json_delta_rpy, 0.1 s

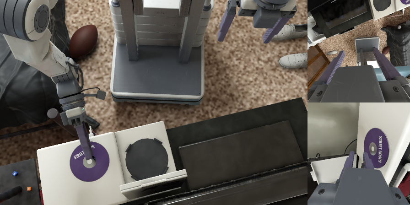R 793 -192 138, 87 31 -38, -37 -9 -92, 24. L 587 162 475, 0 0 -100, 0 -100 0, 80. Camera 899 -11 1025, -29 0 -96, -4 100 1

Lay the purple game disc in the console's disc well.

{"right": {"position": {"x": -0.2, "y": -2.0, "z": -2.8}, "rotation": {"roll": 0.1, "pitch": -0.3, "yaw": -0.4}}}
